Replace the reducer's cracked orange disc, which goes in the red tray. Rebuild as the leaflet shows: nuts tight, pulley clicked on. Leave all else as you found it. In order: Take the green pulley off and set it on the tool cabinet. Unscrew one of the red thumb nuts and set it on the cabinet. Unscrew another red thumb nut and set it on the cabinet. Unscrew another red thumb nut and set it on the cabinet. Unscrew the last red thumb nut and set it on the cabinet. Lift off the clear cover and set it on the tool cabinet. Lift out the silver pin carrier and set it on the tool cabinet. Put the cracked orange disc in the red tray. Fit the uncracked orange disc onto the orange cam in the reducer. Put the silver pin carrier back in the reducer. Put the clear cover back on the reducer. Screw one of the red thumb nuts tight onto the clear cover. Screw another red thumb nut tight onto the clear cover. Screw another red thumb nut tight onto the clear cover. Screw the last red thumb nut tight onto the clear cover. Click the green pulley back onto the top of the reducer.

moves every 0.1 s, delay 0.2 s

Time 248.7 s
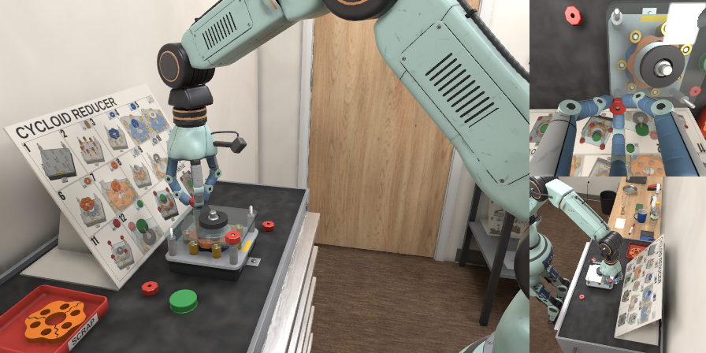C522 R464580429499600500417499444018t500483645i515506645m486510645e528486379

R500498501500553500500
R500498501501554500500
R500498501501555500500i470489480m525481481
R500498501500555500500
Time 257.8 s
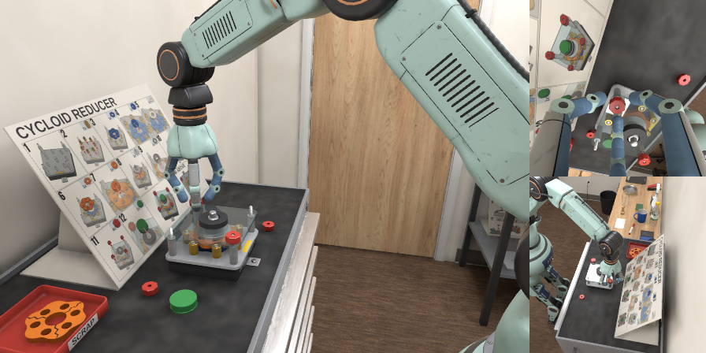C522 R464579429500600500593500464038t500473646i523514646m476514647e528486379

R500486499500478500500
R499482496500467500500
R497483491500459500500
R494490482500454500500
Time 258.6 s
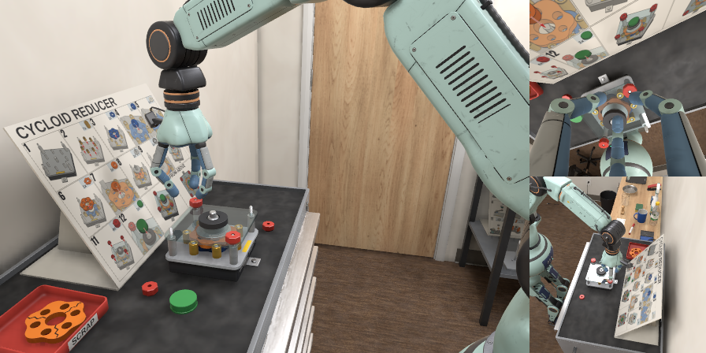C522 R461571421500600500585500553038t500473646i523514646m476514647e530483373

R491501470499450500500
R490501471499451500500
R490501471499451500500
R491502471499452500500
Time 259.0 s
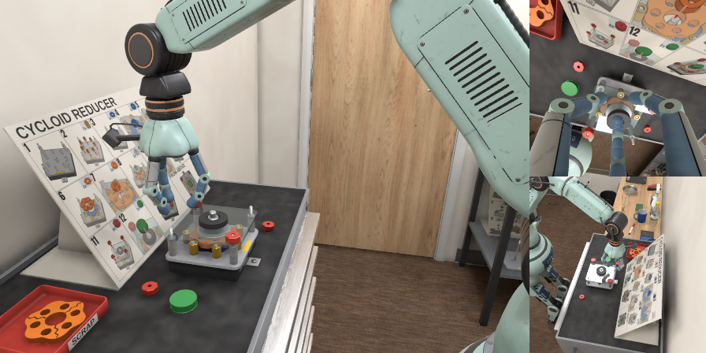C522 R457572406500600500517500599038t500473646i523514646m476514647e529481367

R492503472499453501500
R493508477499457501500
R495514484499461500500
R496521488500459500500
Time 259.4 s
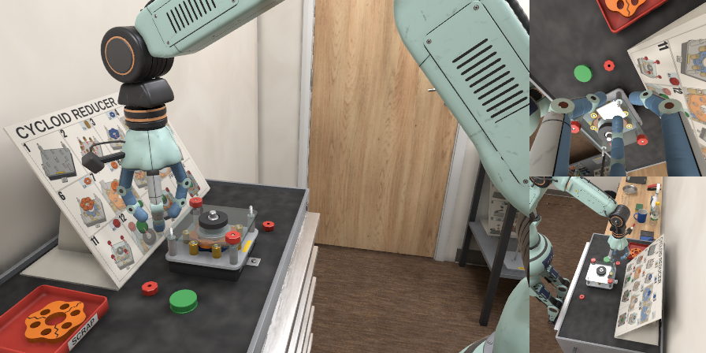C522 R453573395499600500457500590038t500473646i523514646m476514647e528480362

R497526490500455500500
R497528490500453500500
R497527490499454500500
R498521492499464500500
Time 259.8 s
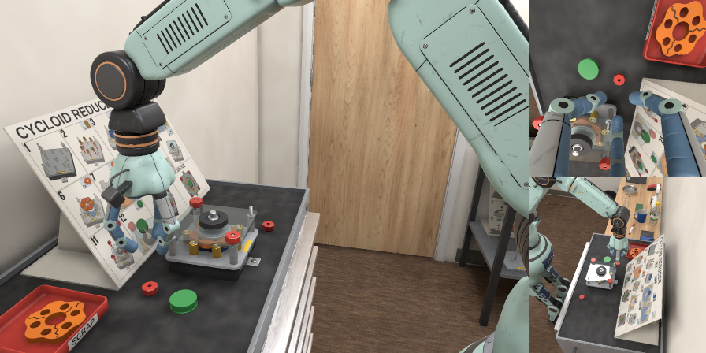C522 R452583390500600500411500546038t500473646i523514646m476514647e524483362

R499514495500476501500
R500508498500487500500
R500502499
hold
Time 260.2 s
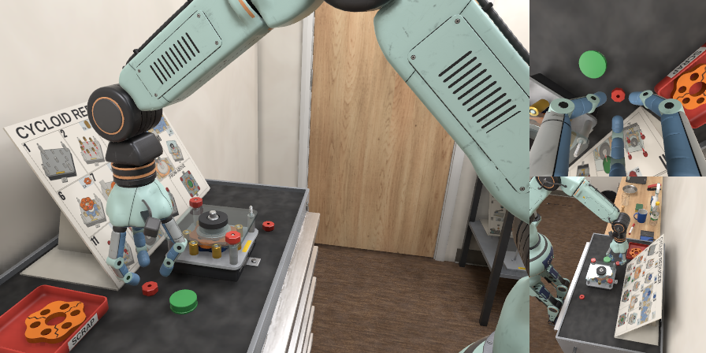C522 R451591387500600500400500500038t500473646i523514646m476514647e522485362

hold
hold
R500509500
R500517500501500501500
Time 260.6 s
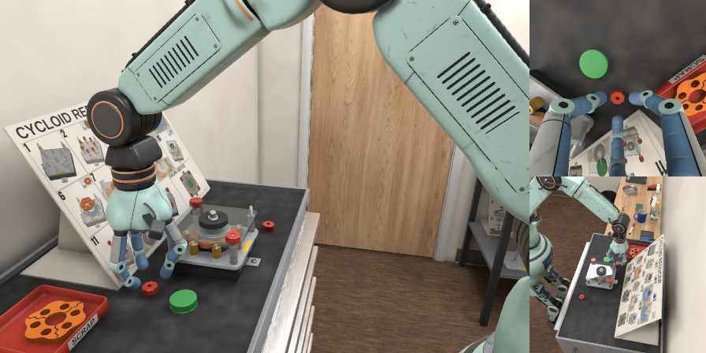C522 R451591387500600500400500499038t500473646i523514646m476514647e522485362

R500517500
R500512500500500500500
hold
R500502500
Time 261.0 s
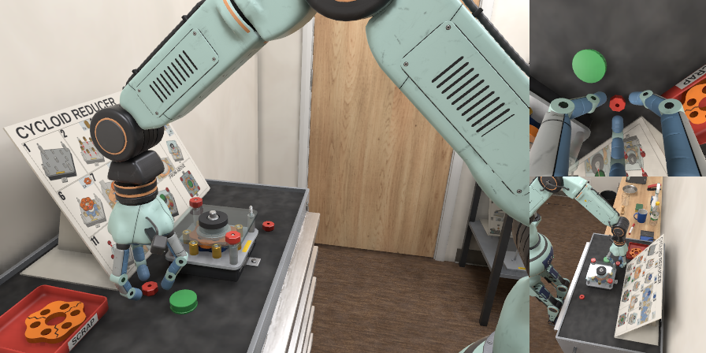C522 R451598387500600500400500499038t500473646i523514646m476514647e519487362

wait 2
Rt500505500i495497500m505497500
Rt500502500i497498499m503498499
Rt500510496i487492494m514492494
Rt500504500i496498500m504498500
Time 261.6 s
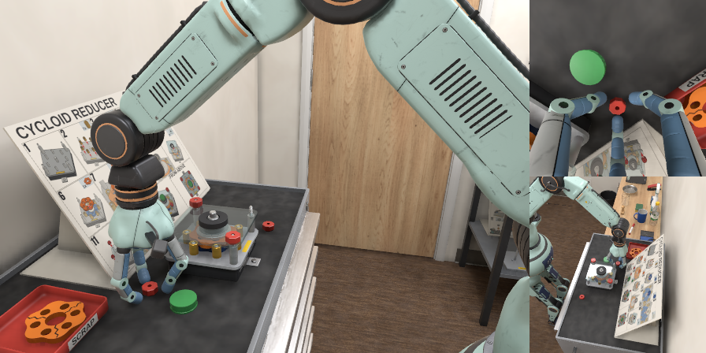C522 R451598387500600500400500499034t500475646i521513646m478513647e519487362

hold
Rt500501500i498499500m502499500
Rt500511494i485491491m515491491
Rt500519489i475485482m526485482
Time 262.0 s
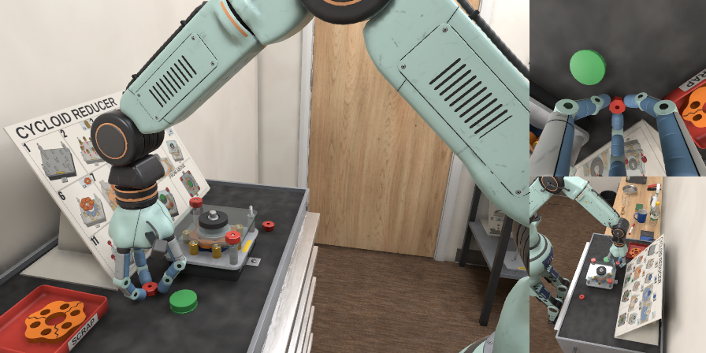C522 R451598387500600500400500499024t500479646i517510646m483510646e519487362

R500498501t500520489i475485482m526486482
R500491501500498500500i476486483m525487483
R501482501500495500500t500518490
R502474504500483500500m524488484
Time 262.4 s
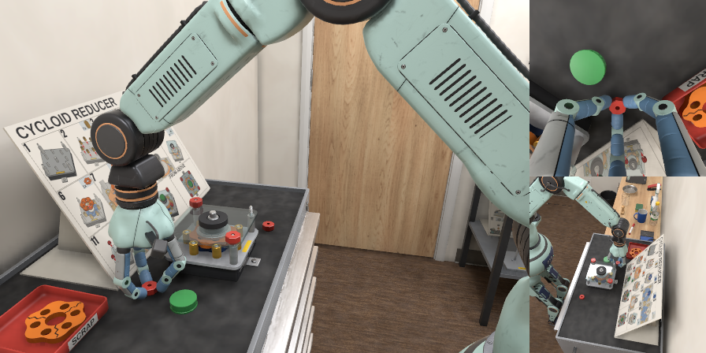C522 R451597387500600500400500498019t500482644i515508644m486508644e520487362

R503469507500470500500
R504468510500460500500
R504469511500455500500
R504472511500454500500
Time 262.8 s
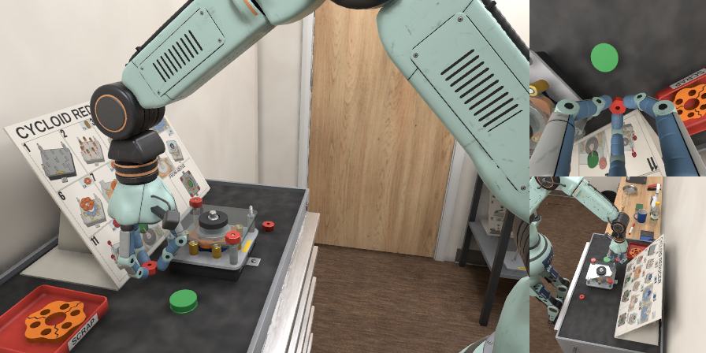C522 R452584390499600500409500459018t500482644i515509644m486508644e525482362

R505476510500454499500
R505484510500454499500
R505491511500453500500
R505495512500454500500
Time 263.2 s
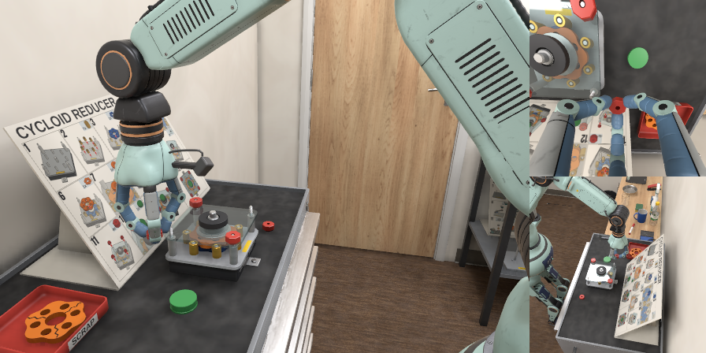C522 R454574394500600500449500414018t500482644i515509644m486508644e529479362

R505495511500453499500
R505495511500452499500
R504496510500455500500
R503499509500460500500
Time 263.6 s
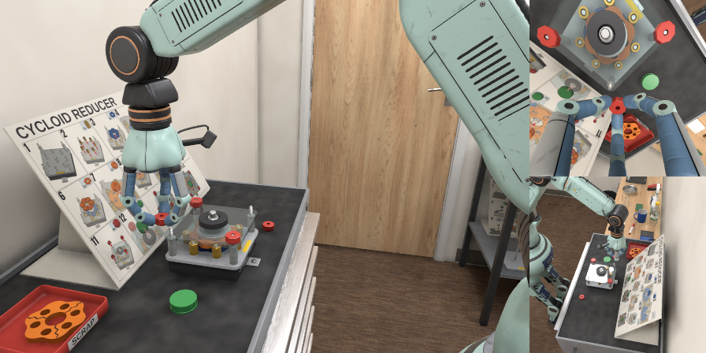C522 R456572399500600500525500403018t500482644i515509644m486508644e530479364

R503503508500468500500
R502510505500480500500
R501514502500490500500
R501510500
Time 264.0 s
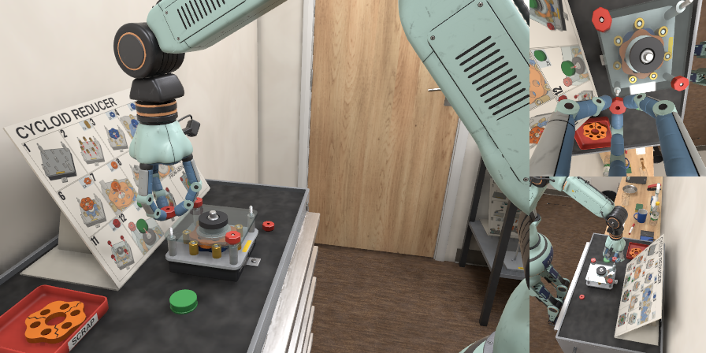C522 R458573402500600500567500426018t500482644i515509644m486508644e530480365

hold
R500500500500500501500
hold
hold
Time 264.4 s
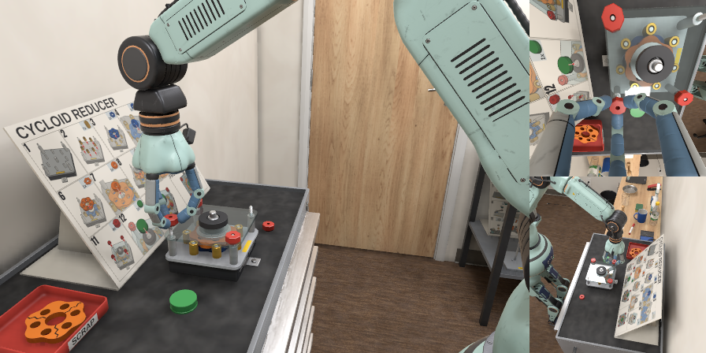C522 R458576403500600500569500428018t500482644i515509644m486508644e530480366

hold
R499504499500500499500
R499507498i476485483m525489484
R499509499
R500508500
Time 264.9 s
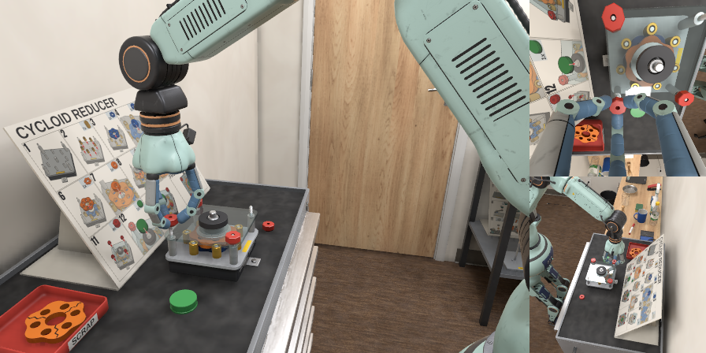C522 R458577402500600500569500428018t500482644i515509644m486508644e529481366

R500505500
R500502500
hold
hold
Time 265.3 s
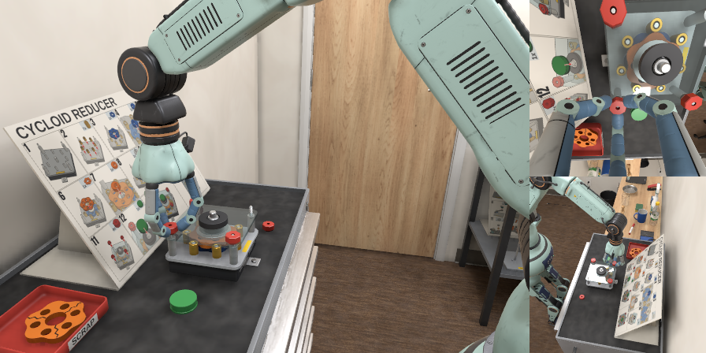C522 R457579402500600500569500428018t500482644i515508644m486508644e528481366

R500501500500522500500
R500501500500545500500
R501501500501554500500
R501501500501553500500
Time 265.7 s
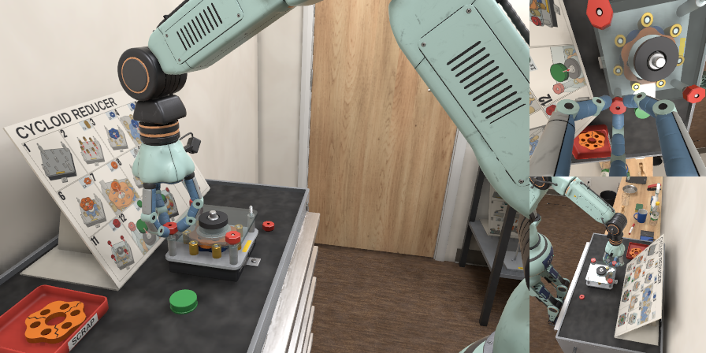C522 R457579402500600500533500406019t500482644i516507644m487510644e528481366

R500501500500553500500i474489483m522485484
R501501500500554500500
R501500500500555500500i472491483m520483484
R501501499500555500500
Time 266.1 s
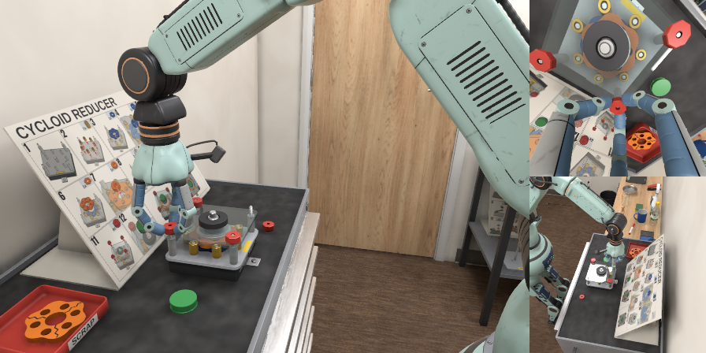C522 R457579402500600500465500406018t500482644i517505644m488511644e528481366

R501501499500554500500
R500500500500553500500t501517491i473492483
R500501500500554499500
R500501500500554500500
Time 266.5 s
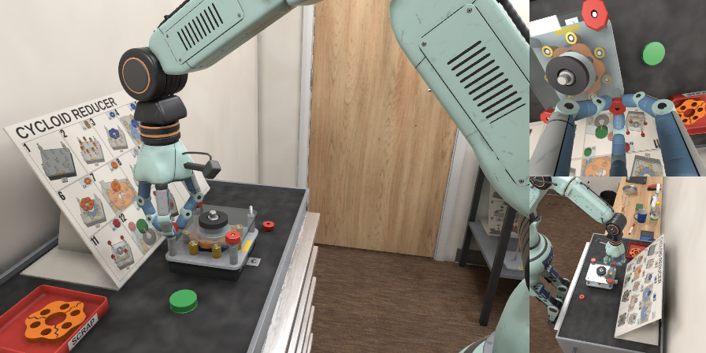C522 R457579402500600500405500470018t500482644i515506644m486510644e528481366

R500501500501554500500t501517491m522483483
R500501500501555500500
R500501500500554500500
R501501500500554500500
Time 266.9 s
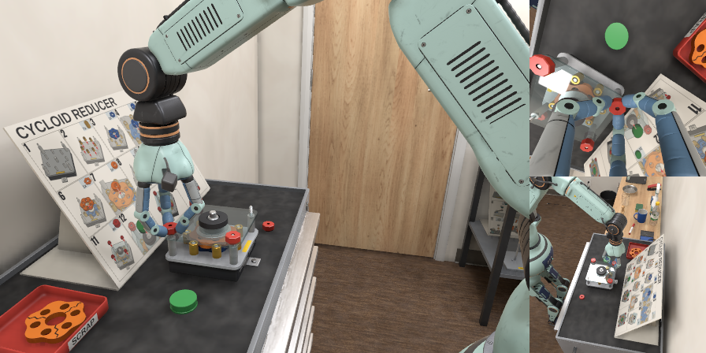C522 R457579402500600500413500549018t500482644i515507644m486509644e528481366

R501501500500554500500
R500501499501554500500t501517491i473492483m522482483
R500501499501553500500
R501501499500553500500
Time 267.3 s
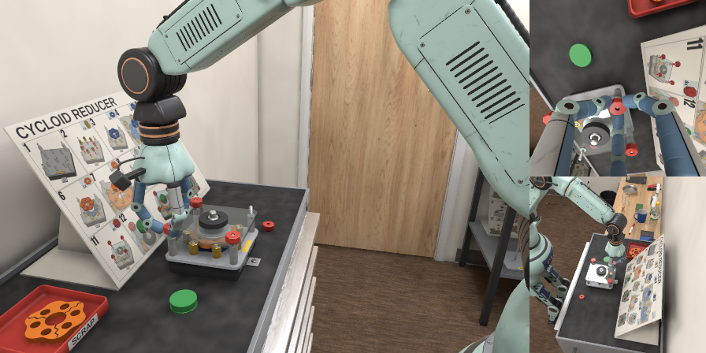C522 R457580402500600500475500597018t500482644i514508644m485509644e528481366

R501501500500553500500
R501501500501554500500
R501501499501553500500
R501501499501554500500t501517491i476488484m525485483
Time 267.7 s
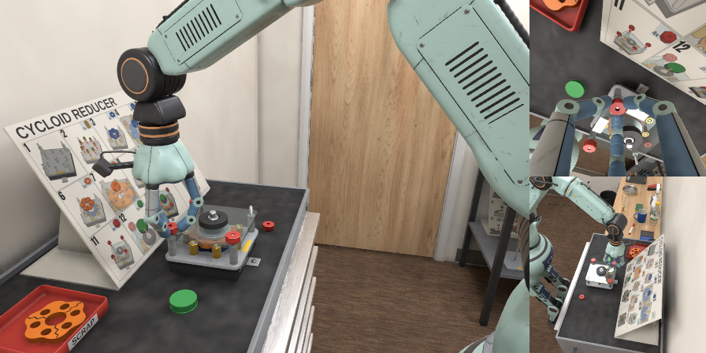C522 R457580402501600500552499585018t500482644i513510644m484507644e528481366

R501501499500554500500t501517491m526488483
R500501499500554500500
R500501499501554500500t501517491i478486484m527489483
R500501499501551500500
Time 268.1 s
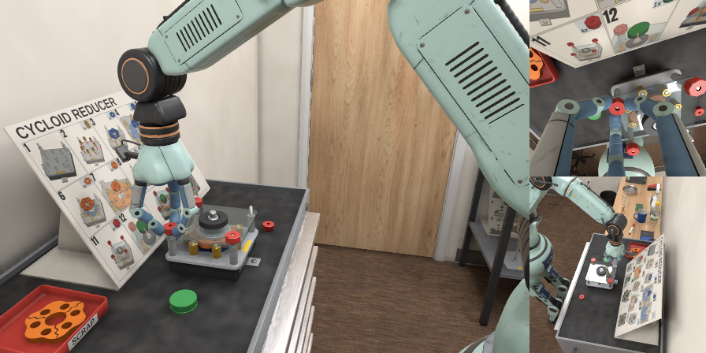C522 R457580402501600500598500521018t500483644i512511644m483506644e528481366

R500501499501531500500
R500501499500511500500
Ri478485484m527490483
hold
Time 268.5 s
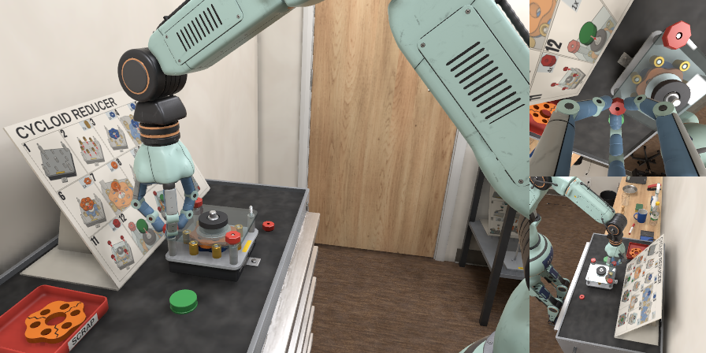C522 R457580402500600500598500483018t500482644i513510644m484506644e528481366

Rt500513494i483488489m521492488
R500501499500498500500t500504498i494496497m508497497
R500501499500495500500t500499500i501501500m499500500
R500501499500486500500t500498500i501501500m498501500
R499501500500476500500
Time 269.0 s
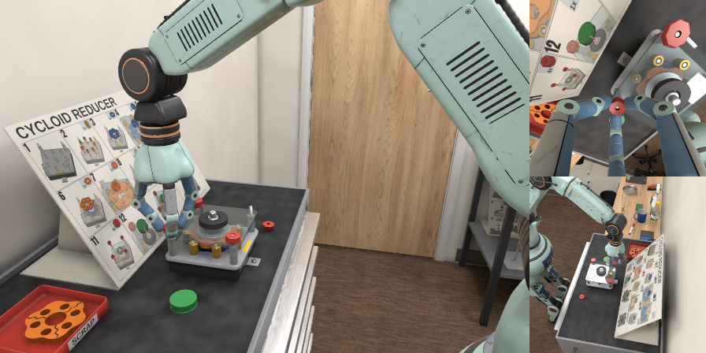C522 R458580402500600500599500485020t500481644i514511644m483506644e528481366

R499500500500462500500
R500500500500450500500
R500500500499445500500
R500500500499444500500
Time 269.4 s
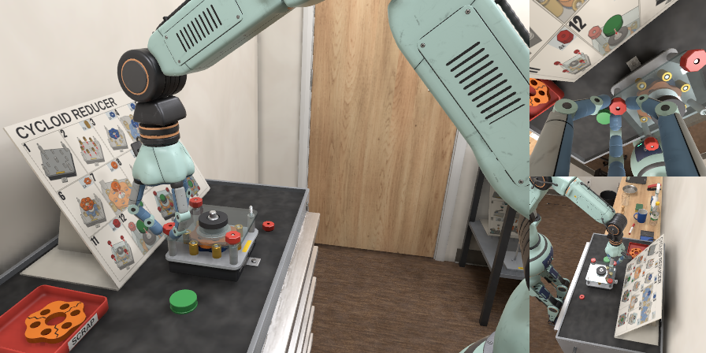C522 R458580402501600500588499547024t500479644i515513644m482507644e528481366

R500499500499445500500t500501499
R500499500499444500500t500501500i499498499
R499500500499444500500t500501500
R500500499500445500500i499497499
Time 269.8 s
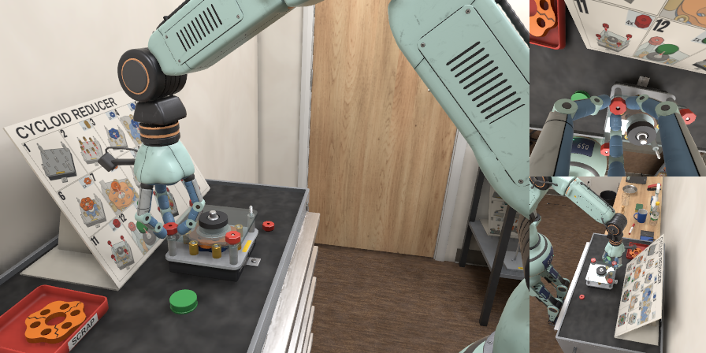C522 R458580402501600500524500597024t500480644i515513644m482507644e528481366

R500500499500444500500
R500500500499445500500i499497499
R500500500499444500500m501500500
R500499500499445500500
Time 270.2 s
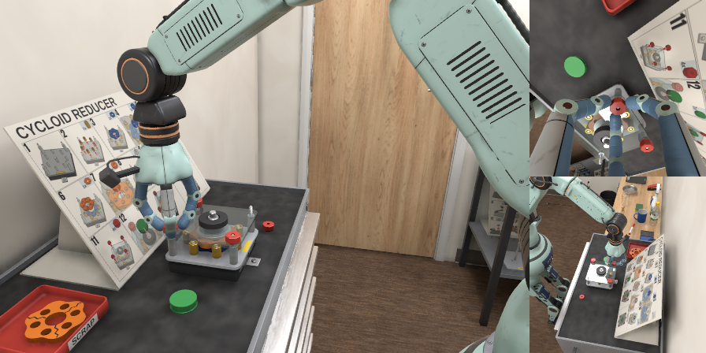C522 R457580402500600500445500583023t500481644i515511644m481507644e528481366

R500499500499445500500m502500500
R500500500499445500500
R500500500500444500500i498498499
R500500500500445500500i498499499
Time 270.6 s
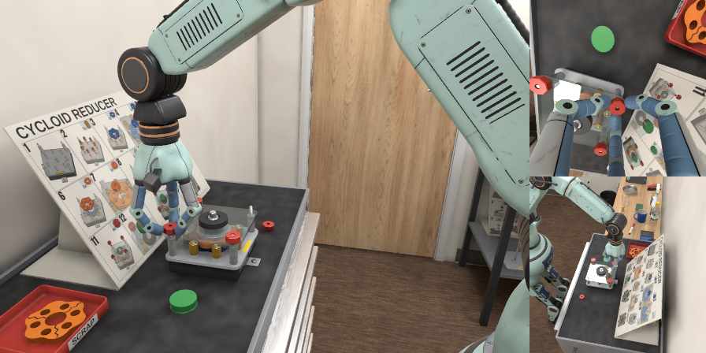C522 R457579402500600500403500525023t500480644i515510644m481507645e528481366

R500500500500445500500t500501499m502500499
R501500500499444500500
R501500500499444500500t500502499m502500499
R500500500500444500500i499498500
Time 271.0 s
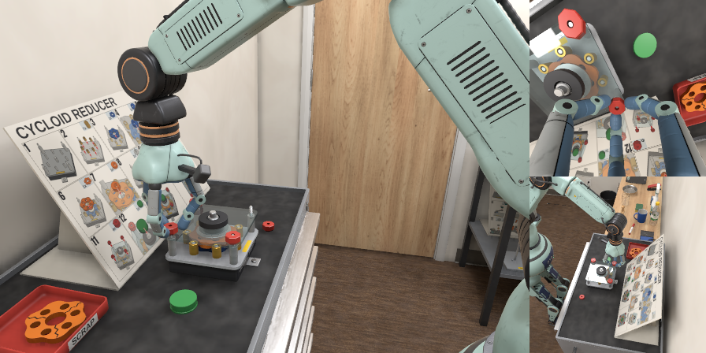C522 R457579402500600500423500437023t500480644i514512643m482507645e528481366

R500499500500445500500
R500499500500445500500
R500500500500445500500
R499500500500444500500
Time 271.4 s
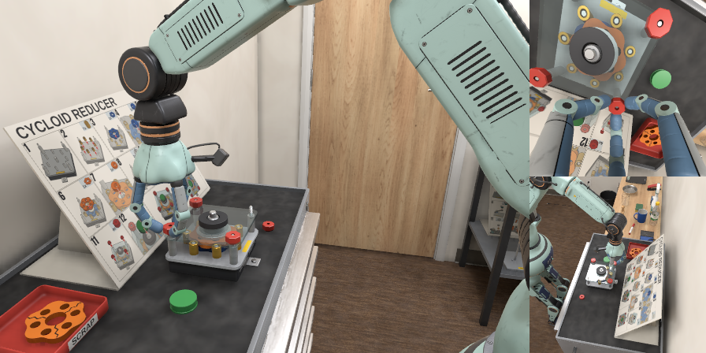C522 R458579402500600500495500400023t500480644i515512644m482507644e528481366

R499500500499444500500t500503499
R500500500499449500500i499498499
R500500500500467500500m501499499
hold
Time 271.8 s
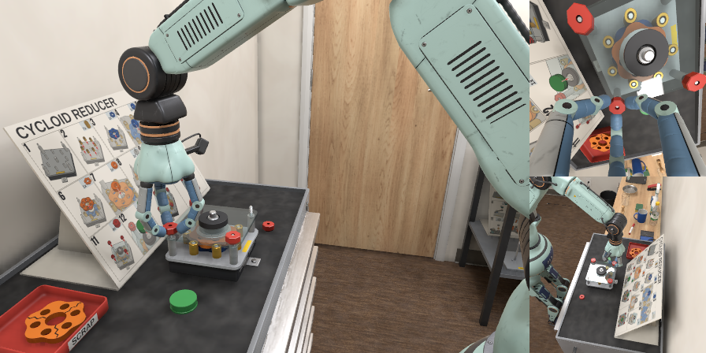C522 R458579402500600500565500424022t500480644i515512644m482508644e528481366

R499500499500498500500
Rt500503499
hold
R500500500t500500501i500497500m502501501
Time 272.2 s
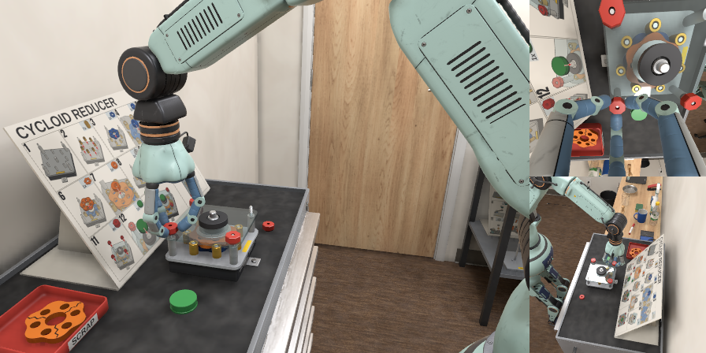C522 R457579402500600500569500428022t500481644i515512644m483507644e528481366

Rt500508497i489491494m513495494
Rt500517492i478485486m523489486
Rt500514493i482488489m519490489
R500500500500504500500t500512494i484489491m516491491
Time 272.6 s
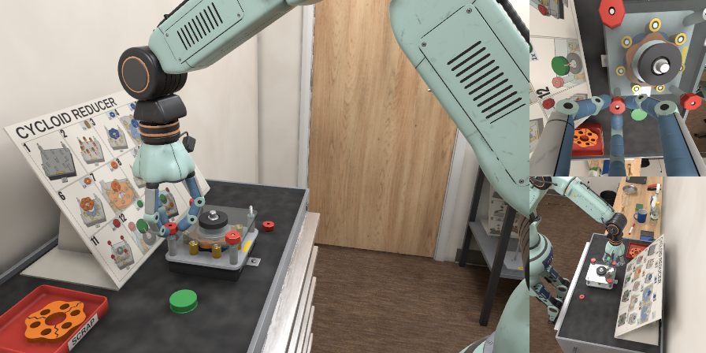C522 R458579402500600500569500427019t500482644i514510644m485507644e528481366

R500499500500522500500t500512494
R500499501501542500500t500513494i484489490m516490490
R500499501501552500500t500515493i481489488m517489489
R500499501501554500500t500517491i478487485m520487486
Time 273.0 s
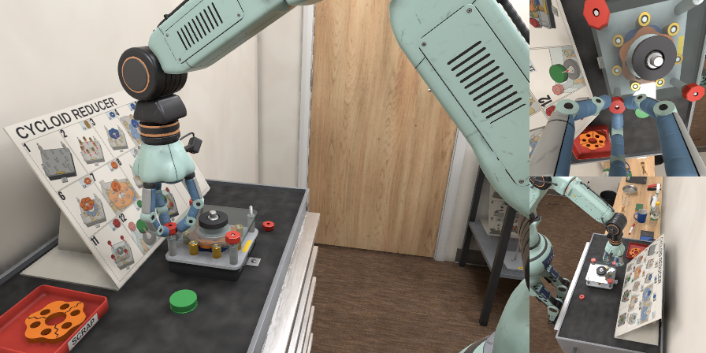C522 R457579402500600500533500406019t500482644i514510644m485508644e528481366

R501499501500554500500t500519490i476485483m522485484
R501499501500554500500
R501499501500554500500
R501499501501554500500
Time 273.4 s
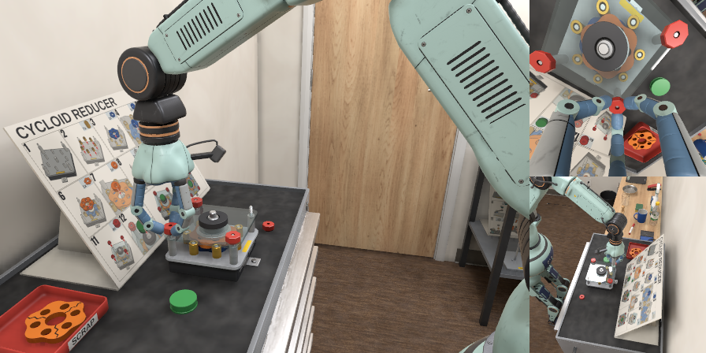C522 R457579402500600500464500407018t500482644i513510644m485507644e528481366

R501499501501554500500
R501499501500554500500
R501499501500554500500
R501499501501554500500
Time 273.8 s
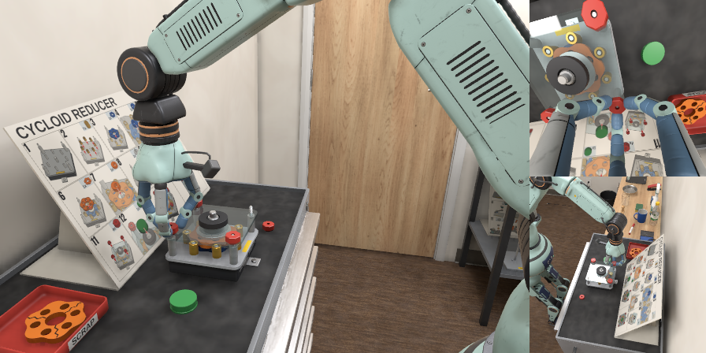C522 R457579402500600500404500471018t500482644i513510644m485508644e528481366

R502499500501554500500m522484484
R502499500500553500500
R502499500500554500500
R501499500501554500500
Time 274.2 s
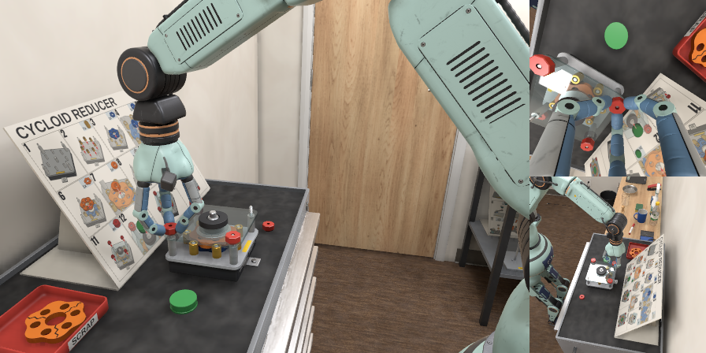C522 R457579402500600500413500549018t500482644i513510644m485507644e528481366

R501499500501553500500
R501499500500554500500
R501499500500553500500
R501499499501554500500t500519489i477485484m521483484
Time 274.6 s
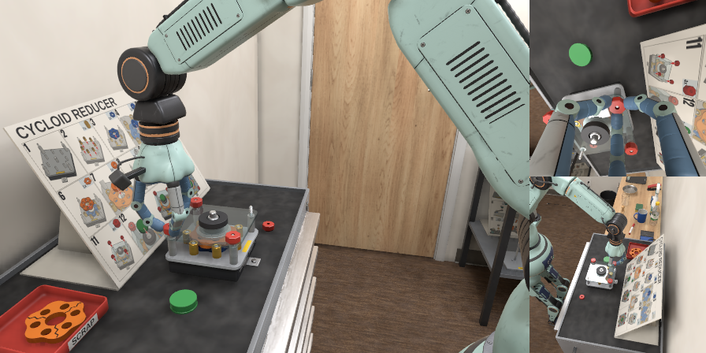C522 R457579403500600500475500597018t500482644i513510644m485507644e528481366

R501499499501554500500
R501499499501554500500
R501499499501555500500
R500499499500554501500
